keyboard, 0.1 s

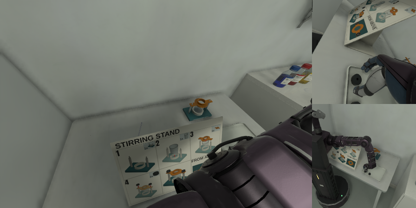R 407 548 176, 0 100 0, -95 0 32, 47, tips 13 9 105, 20 68 106, 5 70 106, -8 34 55, -18 33 50. Base. Head -30 46. Camera 590, 0 72 69, 100 0 0

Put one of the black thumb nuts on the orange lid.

> f3 x5 index 0 -2 0 middle 0 -2 0
